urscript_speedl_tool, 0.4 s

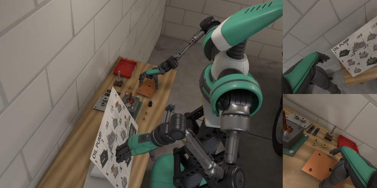R 162 1089 1303, -7 99 -11, -91 -2 42, 96, tips 15 -10 123, 23 102 125, 6 106 125, -10 40 68, -22 39 60. L 68 790 554, 0 100 0, 100 0 -9, 96, tips 15 12 123, 21 -106 124, 4 -106 125, -13 -107 122, -28 -104 102. Base. Camera 1132, 7 67 74, 99 -11 0

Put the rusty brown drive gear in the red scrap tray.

speedl(in_tool([0.147, 0.022, -0.063, 0.03, -0.10, -0.66]), a=5) # right
rq_move(92) # right
set_thumb([0.000, 0.045, 0.001]) # right
set_index([0.002, -0.036, 0.000]) # right
set_middle([0.000, -0.041, 0.000]) # right
set_ring([0.000, 0.000, 0.000]) # right
set_little([0.002, 0.000, -0.004]) # right
speedl(in_tool([0.000, 0.000, 0.000, 0.00, 0.00, 0.00]), a=5) # left
rq_move(0) # left
set_thumb([0.000, 0.000, 0.000]) # left
set_index([0.000, 0.000, 0.000]) # left
set_middle([0.000, 0.000, 0.000]) # left
set_ring([0.000, 0.000, 0.000]) # left
set_little([0.000, 0.000, 0.000]) # left
set_base([0.000, 0.000, 0.000])
